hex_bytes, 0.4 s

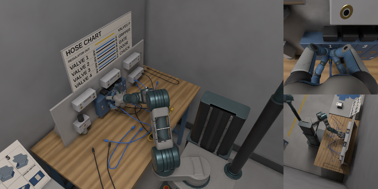R -200 990 997, -72 51 47, 69 61 40, 8, tips 0 -11 151, 6 0 149, 0 16 154, -19 0 155. Base. Camera 1146, 1 69 73, 100 -1 0

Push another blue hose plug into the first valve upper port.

7E38137DD800800800FFF800800800800800800800800800800800800800800800
